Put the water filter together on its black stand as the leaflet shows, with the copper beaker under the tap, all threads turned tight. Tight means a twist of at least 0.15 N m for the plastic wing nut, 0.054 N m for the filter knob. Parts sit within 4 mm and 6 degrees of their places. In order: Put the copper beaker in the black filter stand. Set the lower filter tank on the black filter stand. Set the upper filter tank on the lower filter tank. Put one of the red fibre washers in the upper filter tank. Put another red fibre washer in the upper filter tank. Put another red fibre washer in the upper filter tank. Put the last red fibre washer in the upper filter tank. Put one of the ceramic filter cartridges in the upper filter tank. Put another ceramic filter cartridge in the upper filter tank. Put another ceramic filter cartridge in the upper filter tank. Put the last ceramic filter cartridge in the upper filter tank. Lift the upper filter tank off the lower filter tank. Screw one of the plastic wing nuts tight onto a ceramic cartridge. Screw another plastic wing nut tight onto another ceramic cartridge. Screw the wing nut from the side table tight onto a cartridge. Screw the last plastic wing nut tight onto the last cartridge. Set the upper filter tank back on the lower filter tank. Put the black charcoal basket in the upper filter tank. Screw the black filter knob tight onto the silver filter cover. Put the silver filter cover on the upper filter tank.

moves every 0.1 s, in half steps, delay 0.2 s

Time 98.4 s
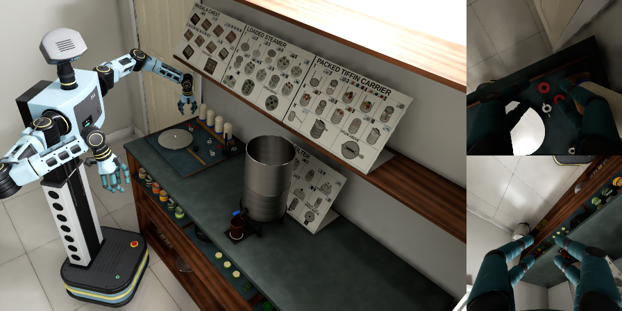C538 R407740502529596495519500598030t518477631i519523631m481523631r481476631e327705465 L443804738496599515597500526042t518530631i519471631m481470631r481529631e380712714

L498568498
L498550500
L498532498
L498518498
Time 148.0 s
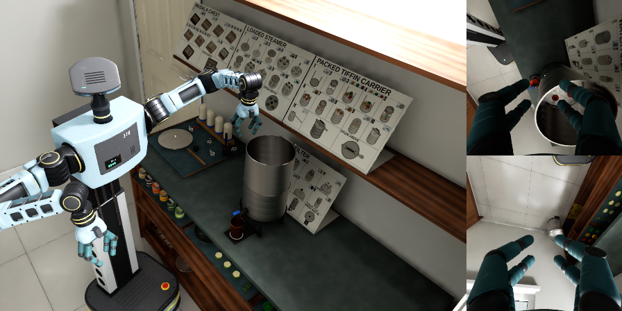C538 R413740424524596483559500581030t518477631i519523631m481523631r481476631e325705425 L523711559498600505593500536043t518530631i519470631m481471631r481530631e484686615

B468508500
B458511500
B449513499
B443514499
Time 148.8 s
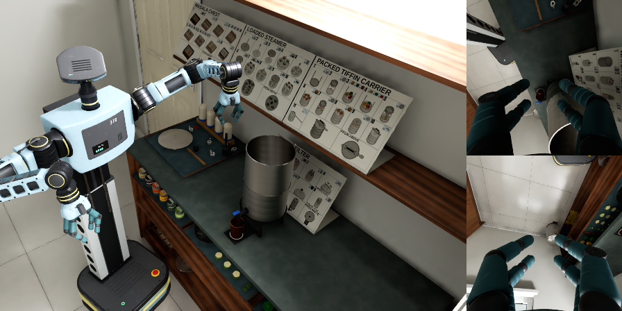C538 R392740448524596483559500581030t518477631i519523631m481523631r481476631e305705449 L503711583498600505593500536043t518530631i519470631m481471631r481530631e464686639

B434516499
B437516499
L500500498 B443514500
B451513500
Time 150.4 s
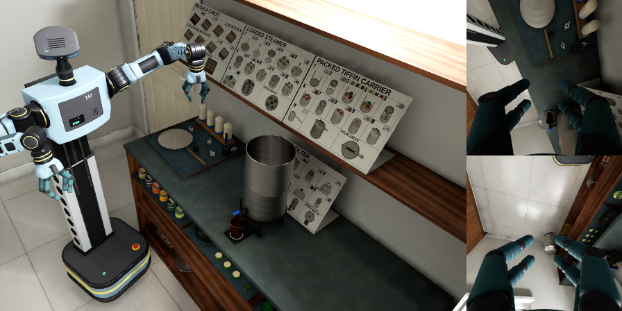C538 R356740490524596483559500581030t518477631i519523631m481523631r481476631e269705492 L467712625498600505593500536043t518530631i519470631m481471631r481530631e429686681

hold
hold
hold
hold
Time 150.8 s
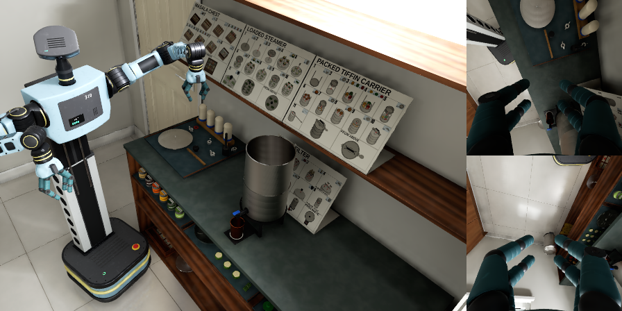C538 R356740490524596483559500581030t518477631i519523631m481523631r481476631e269705492 L467712625498600505593500536043t518530631i519470631m481471631r481530631e429686681

L488508506500496500500
L478522507500490500500
L458544513500478500500
L437564518500468500500
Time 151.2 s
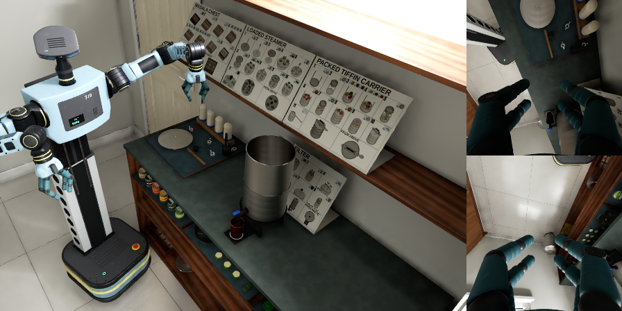C538 R356740490524596483559500581030t518477631i519523631m481523631r481476631e269705492 L467712625498600505593500536043t518530631i519470631m481471631r481530631e429686681

L419584526500458500500
L407596531500452502500
L411598539500450502500
L421596548502450504500
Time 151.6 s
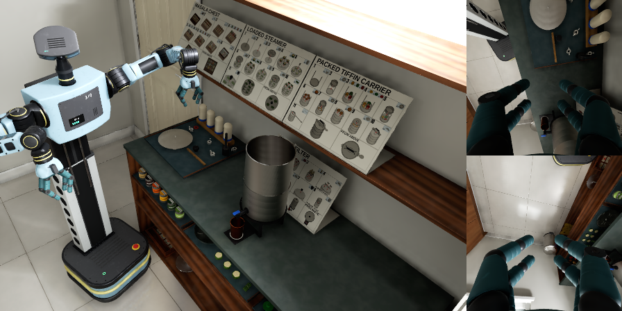C538 R356740490524596483559500581030t518477631i519523631m481523631r481476631e269705492 L458721627498600505586499550043t518530631i519470631m481471631r481530631e426693688

L438594564502450504500
L454594581500450504500
L467592599500448502500e398582561
L477590611500448502500e382558559
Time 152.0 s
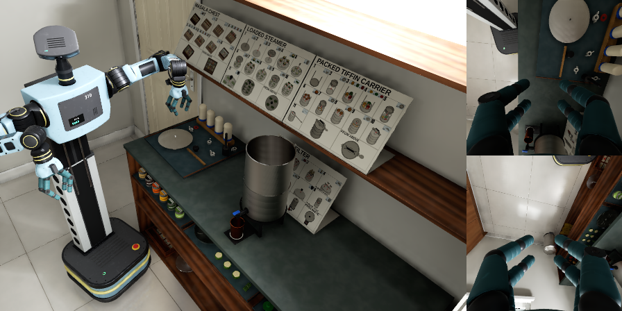C538 R356740490524596483559500581030t518477631i519523631m481523631r481476631e269705492 L445738635496600504568500573043t518530631i519470631m481471631r481530631e417706699

L481588617502448502500e374520554
L485588620502448502500e373484548
L487588620504448500500e381472537
L487588620504448500500
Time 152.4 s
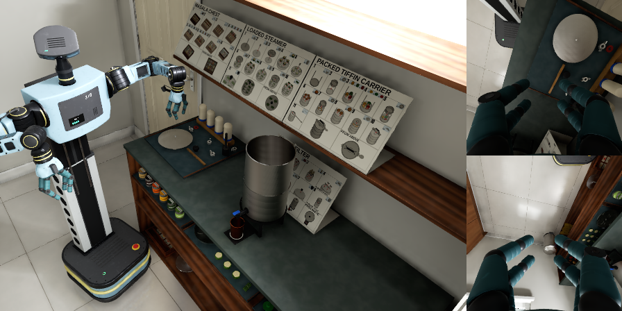C538 R356740491524596483559500581030t518477631i519523631m481523631r481476631e269705492 L440754652493600502543501590043t518530631i519470631m481471631r481530631e398718710

L487588620502448500500
L487588620502448500500
L487588620502448500500e428504502
L485588618502448500500e446512496
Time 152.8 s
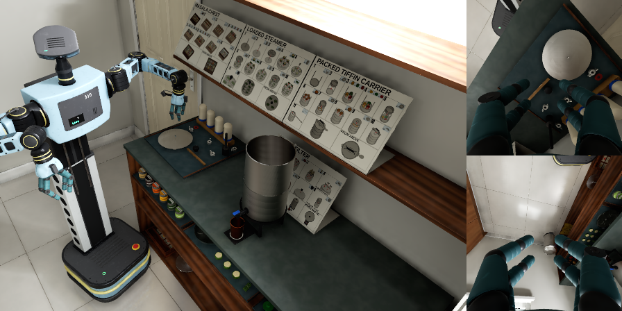C538 R356740490524596483559500581030t518477631i519523631m481523631r481476631e269705491 L438769672492600500514501599043t518530631i519470631m481471631r481530631e379714715

L485590618500448502500
L487588616500448500500e474494499
L497582610502450500500
L511570604502452500500
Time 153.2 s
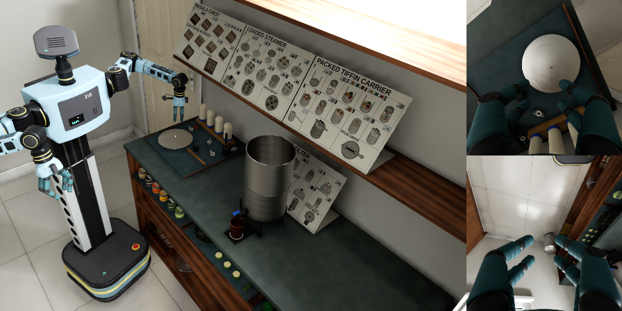C538 R356740490524596483559500581030t518477631i519523631m481523631r481476631e269705491 L436784692491600498483501599043t518530631i519470631m481471631r481530631e368716714

L537552599502450500500
L561538596500450500500e562522498
L582522586500452500500e582524494
L590512573500458500500e588522489
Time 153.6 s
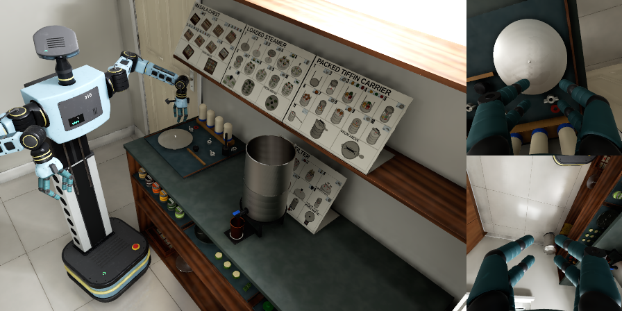C538 R356740491524596483559500581030t518477631i519523631m481523631r481476631e269705491 L436797710491600495455500589043t518530631i519470631m481471631r481530631e370715715

L578502554502466498500
L557498536502476498500
L531498519
hold
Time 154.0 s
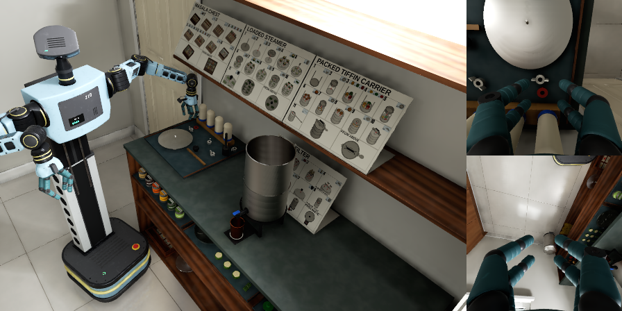C538 R356740491524596483559500581030t518477631i519523631m481523631r481476631e269705491 L450800724492599492434501575043t518530631i519470631m481471631r481530631e383719713

hold
hold
L500498498
hold
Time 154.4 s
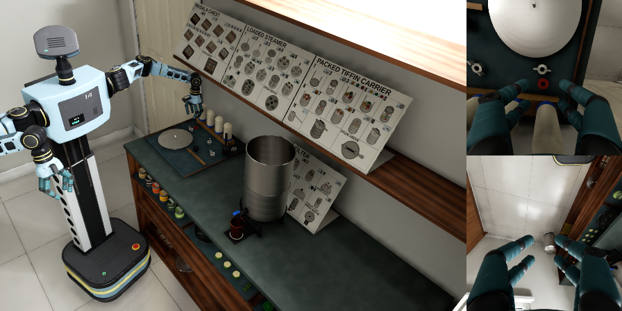C538 R356740491524596483559500581030t518477631i519523631m481523631r481476631e269705491 L454800726493599493430500571043t518530631i519470631m481471631r481530631e388719712

hold
hold
L498498498
hold
L498500498
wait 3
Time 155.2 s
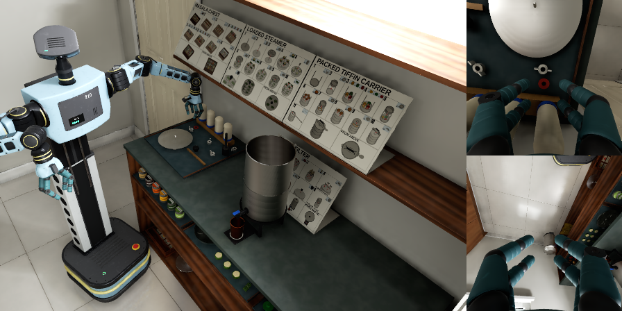C538 R356740491524596483559500581030t518477631i519523631m481523631r481476631e269705491 L454800726493600493430500571043t518530631i519470631m481471631r481530631e388719712

L498510498
L498524498
L498546498
L498566498
L498582498e530528487
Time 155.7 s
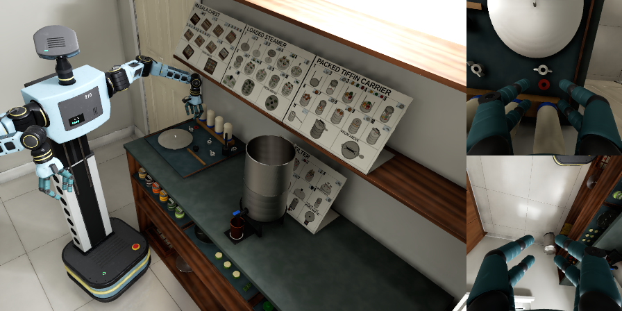C538 R356740491524596483559500581030t518477631i519523631m481523631r481476631e269705491 L454802726493600493430500571043t518530631i519470631m481471631r481530631e388720712

L498584498e530536483
L498570500e519548483
L498552500e501562480
L498534500e493558482
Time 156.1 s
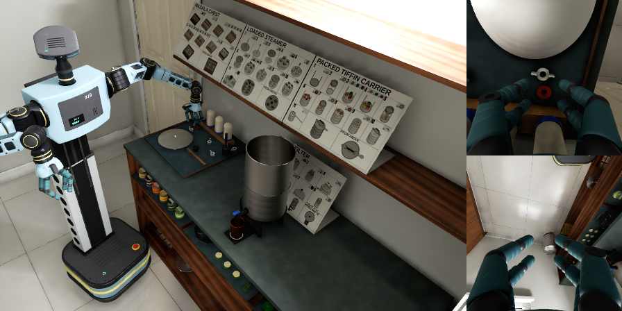C538 R356740491524596483559500581030t518477631i519523631m481523631r481476631e269705491 L454814725493599493430500571043t518530631i519470631m481471631r481530631e393723710

L498520498e492542486
L498510498
hold
hold
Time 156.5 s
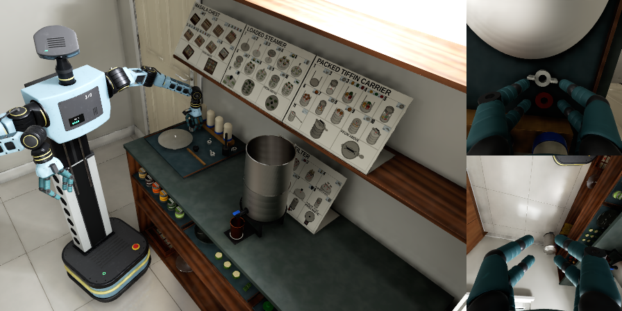C538 R356740491524596483559500581030t518477631i519523631m481523631r481476631e269705491 L454822725493599492430501571043t518530631i519470631m481471631r481530631e393732707

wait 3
L498498502
hold
hold
L498498500
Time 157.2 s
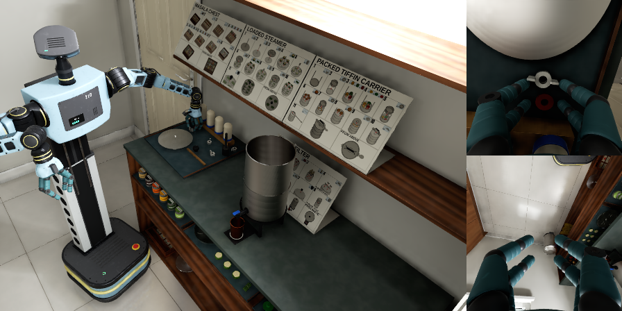C538 R356740491524596483559500581030t518477631i519523631m481523631r481476631e269705491 L454822725493600493430500571043t518530631i519470631m481471631r481530631e393733707

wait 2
Lt500495500i500505500m500505500r500495500
hold
Lt500495500i500505500m500505500r500495500e496508498
Lt500495500i500505500m500505500r500495500
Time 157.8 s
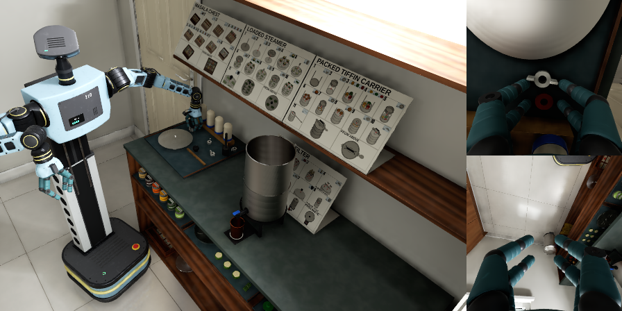C538 R356740491524596483559500581030t518477631i519523631m481523631r481476631e269705491 L454822725493600493430500571039t518528631i519472631m481472631r481528631e393733707

Lt500495500i500505500m500505500r500495500
Lt500495500i500505500m500505500r500495500
Lt500501500i500501500m500505500r500495500
Lt500501500m500505500r500495500
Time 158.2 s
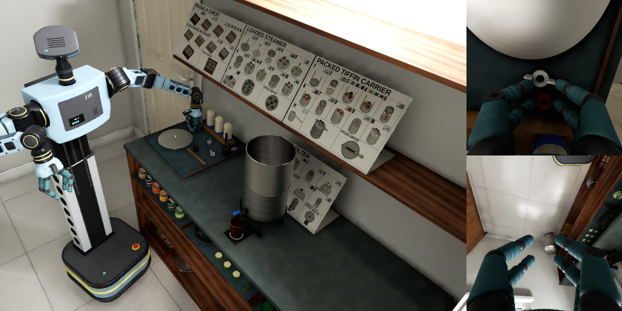C538 R356740491524596483559500581030t518477631i519523631m481523631r481476631e269705491 L454822725493600493430501571030t518522631i519476631m481478631r481522631e392734707

Lm500505500r500495500
Lm500505500r500495500
Lm500506500r500494500
Lm500506500r500494500
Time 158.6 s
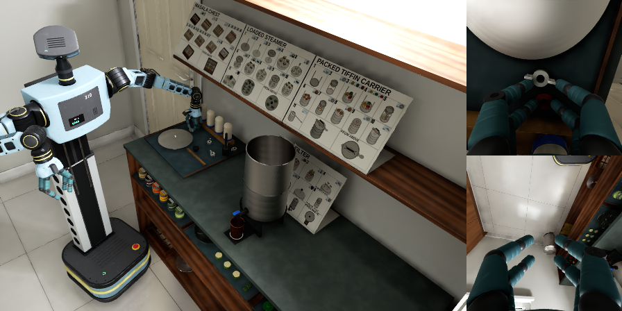C538 R356740491524596483559500581030t518477631i519523631m481523631r481476631e269705491 L454822725493600493430500571031t518524631i519477632m481483631r481518631e392734707

Lm500505500r500495500
Lt500497499i500505498m500504498r500496498
Lt500493498i500510497m500509496r500491496
Lt500493498i500512497m500511495r500489495
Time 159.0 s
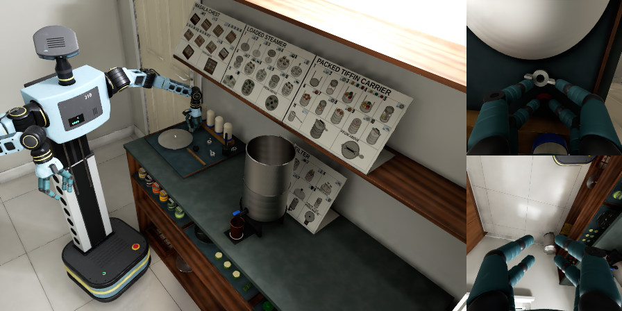C538 R356740490524596483559500581030t518477631i519523631m481523631r481476631e269705491 L454822725494600493430500571030t518524631i519477632m481485632r481515632e392734707

hold
Li500509498
hold
Li500506498
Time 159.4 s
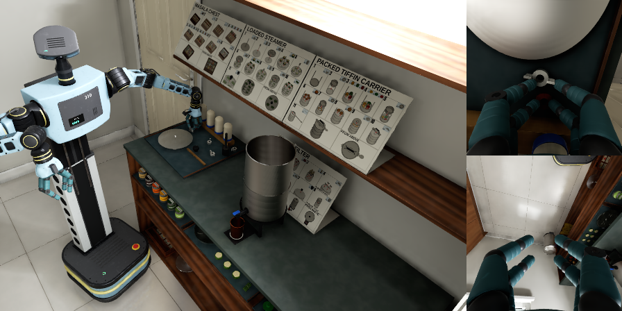C538 R356740490524596483559500581030t518477631i519523631m481523631r481476631e269705491 L454822725493600493430501571023t518521630i519482630m481485632r481515631e392734707

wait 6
L498498500
L498494500
L498482500
L498468500
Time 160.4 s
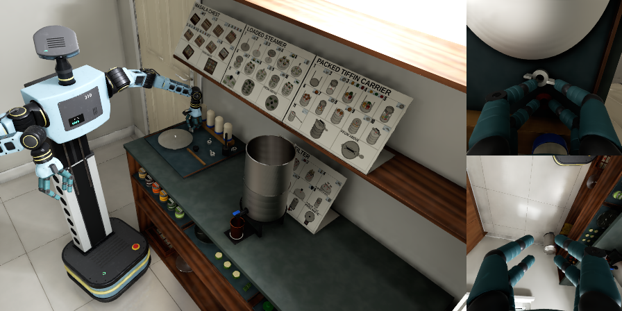C538 R356740490524596483559500581030t518477631i519523631m481523631r481476631e269705491 L454822725493600493430501571022t518521630i519482630m481485632r481515631e392734707

L498448500
L498434500
L498422496500502500500e478476515
L498420492500508500500e476478513
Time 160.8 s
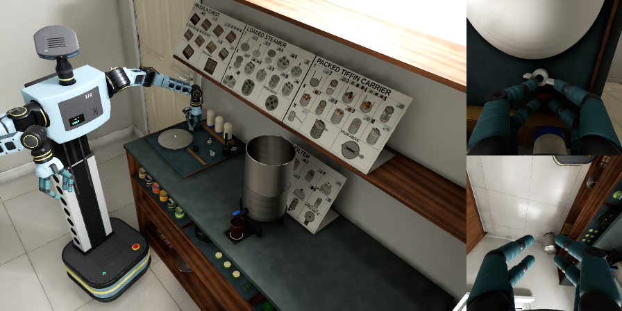C538 R356740491524596483559500581030t518477631i519523631m481523631r481476631e269705491 L454817725493600493430500571022t518520630i519482630m481485632r481515631e390732708

L501428478500522500500e482480511
L501442460500538500500e486482510
L504460436500562500500e494486506
L506474418500580500500e502486504
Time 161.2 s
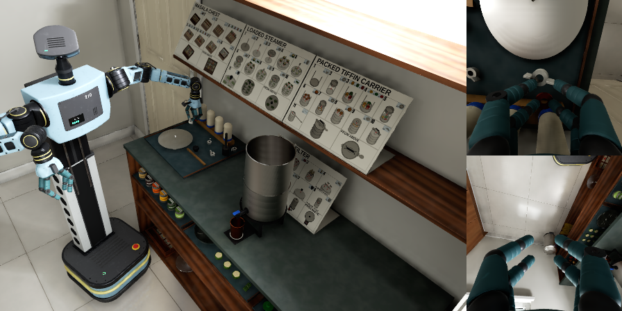C538 R356740491524596483559500581030t518477631i519523631m481523631r481476631e269705491 L454805724493600493433500574022t518520630i519482630m481485632r481515631e386728711

L507484406500590500500e510486502
L507488404500592500500e516486500
L507490402500596500500e520488499
L509488400498598500500e530484497
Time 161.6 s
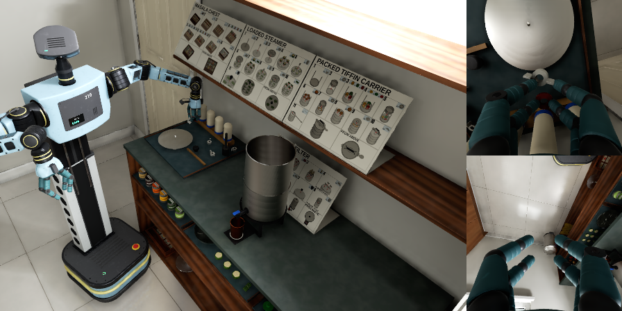C538 R356740491524596483559500581030t518477631i519523631m481523631r481476631e269705491 L455799712492600497468500595022t518520630i519482630m481485632r481515631e386725712

L511488398498600500500e536484495
L511488396498602500500e540482493
L511486398498602500500e546474491
L511484396498602500500e554466488
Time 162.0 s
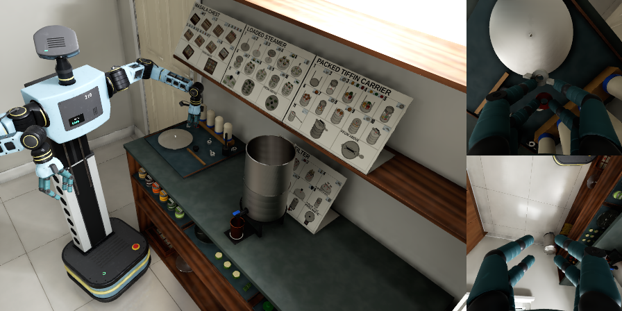C538 R356740491524596483559500581030t518477631i519523631m481523631r481476631e269705491 L457797695491600503525500597022t518520630i519482630m481485632r481515631e390722711

L511484398498602500500e560456484
L511486396498602500500
L513484398498602500500
L511484404498596500500
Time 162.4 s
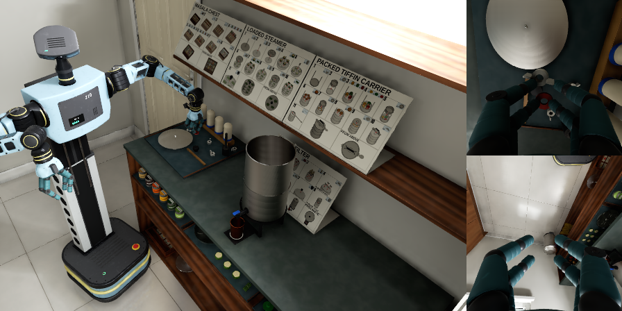C538 R356740490524596483559500581030t518477631i519523631m481523631r481476631e269705491 L459795678494600507575500566022t518520630i519482630m481485632r481515631e399717709

L508486434498568500500
L501492466498536500500
L498496492
hold
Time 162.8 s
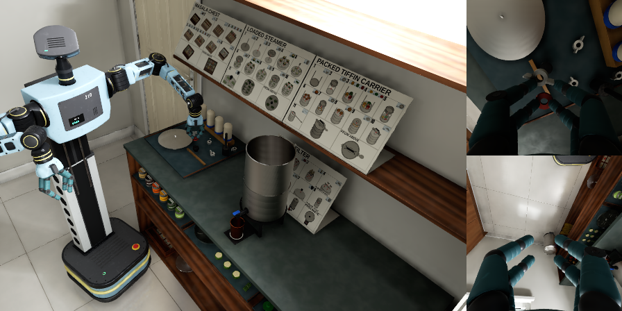C538 R356740490524596483559500581030t518477631i519523631m481523631r481476631e269705491 L462793662499600509599500516022t518520630i519482630m481485632r481515631e408712705

hold
hold
L507482474498532500500
L513464450498566500500
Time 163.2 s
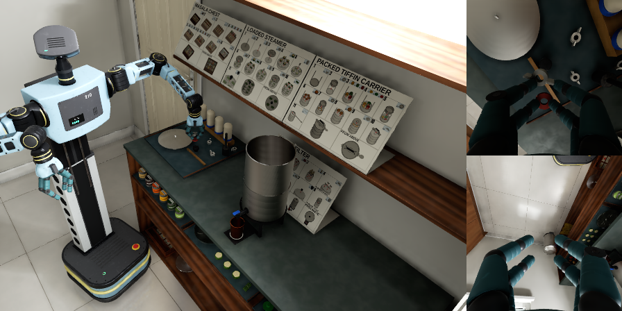C538 R356740491524596483559500581030t518477631i519523631m481523631r481476631e269705492 L462792661499600508599500511022t518520630i519482630m481485632r481515631e409712705

L522442435498594500500
L524432435500602500500
L526424439498602500500
L526420441498602500500
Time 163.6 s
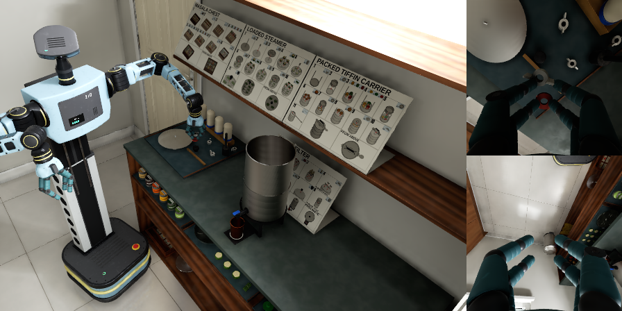C538 R356740490524596483559500581030t518477631i519523631m481523631r481476631e269705491 L464788654501600507598500482022t518520630i519482630m481485632r481515631e412711703

L528420441498602500500
L528420441500602500500
L530420441500602500500
L528420441500602502500
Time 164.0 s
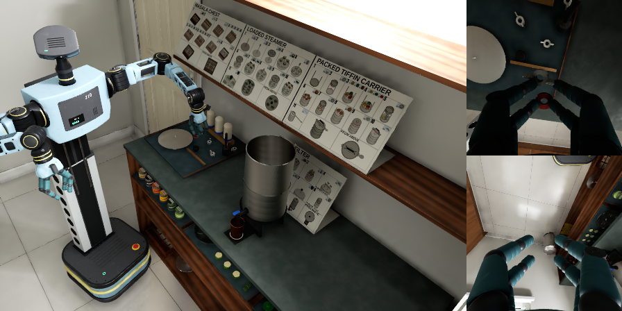C538 R356740490524596483559500581030t518477631i519523631m481523631r481476631e269705492 L469775644505600505571500429022t518520630i519482630m481485632r481515631e417709699

L528420443500602502500
L528420443500602502500e535468457
L528422445498600500500e533464455
L526424445498596500500
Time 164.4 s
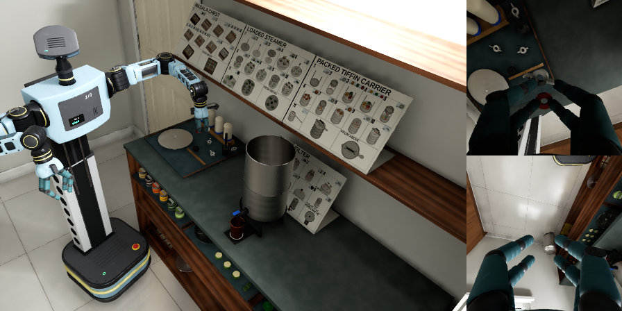C538 R356740490524596483559500581030t518477631i519523631m481523631r481476631e269705492 L474761634506600502519501402022t518520630i519482630m481485632r481515631e423705693

L526424445500596500500
L528422443500598500500
L530420441500602500500
L530420441500602500500
